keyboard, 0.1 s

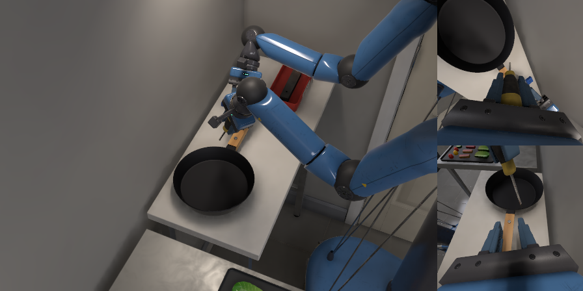R 40 1149 1106, -21 65 -73, -98 -11 18, 34. L 12 1081 984, -23 90 36, -38 -42 82, 30. Camera 1279, -1 77 64, 100 2 0

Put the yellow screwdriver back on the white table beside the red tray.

R> a10 r10 s17 k1 q4 j3 L> a3 f2 s10 i1 e6 j5 x10
